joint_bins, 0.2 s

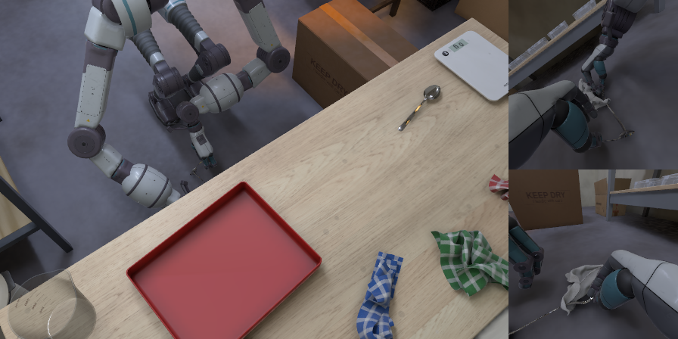R joints 70 41 -63 74 109 -46 -54, 582 -153 31, -45 30 -84, 54 84 1, 0, tips 12 59 149, 27 60 152, 5 70 155. L joints 67 20 -94 106 -19 -89 97, 431 -116 91, 0 0 -100, -100 -5 0, 33, tips 22 -31 153, 30 -84 155, 6 -84 154. Torso joints 19. Base. Camera 1401 -523 1790, -41 29 -87, 58 82 0

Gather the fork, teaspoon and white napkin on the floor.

128 128 128 128 128 128 128 0 128 128 128 128 128 128 128 128 128 119 112 130 112 121 117 139 69 128 128 128 128 128 128 128 128 128 128 128 128 128
